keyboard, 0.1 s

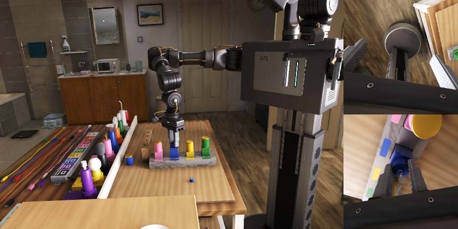R -14 468 1043, 0 100 -1, -60 0 80, 26. L 377 147 692, 0 100 0, -80 0 59, 110. Base. Camera 580, -2 30 95, 100 5 0

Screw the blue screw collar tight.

R> q1 z10
